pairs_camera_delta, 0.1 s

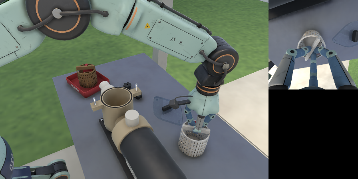R 196 116 621, 1 78 63, 29 -61 74, 5, tips 0 -14 146, 6 5 146, -8 6 146. Base. Camera 1248, -2 -78 -63

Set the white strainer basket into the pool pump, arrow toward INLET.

position x=+0 y=-6 z=-5 grip=-4 thumb thumb_x=+0 thumb_y=+17 thumb_z=-9 index index_x=-16 index_y=-13 index_z=-13 middle middle_x=+17 middle_y=-12 middle_z=-12 | base forward=+0 left=+0 turn_left=+0.0
